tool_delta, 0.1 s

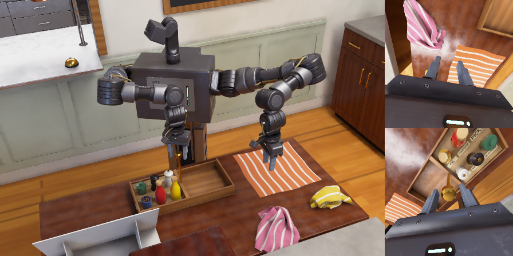R -106 1058 1315, 0 100 -1, -96 0 28, 50. L 257 1030 1207, 0 100 0, -32 0 95, 40. Base. Camera 1272, -3 57 82, 100 4 0

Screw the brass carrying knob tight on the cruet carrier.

R499499500501501432500 L500500500 B500500500
